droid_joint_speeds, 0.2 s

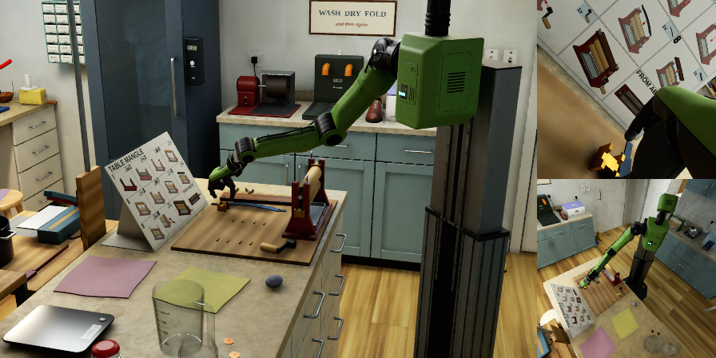R joints 14 35 64 -58 34, 480 -555 69, -19 -21 -96, 74 -67 1, 30, tips 14 16 124, 15 78 125, 6 43 74, -10 40 66. Torso joints 901. Base. Camera 1152 1454 889, -36 -87 -34, -92 39 -1

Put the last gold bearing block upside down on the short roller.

[0.04, -0.01, -0.05, 0.01, -0.01, 0.68, 0.000, 0.000, 0.000, 0.000, 0.000, 0.000, 0.000, 0.000, 0.000, 0.000, 0.000, 0.000, 0.000, 0.000, 0.000, 0.00]
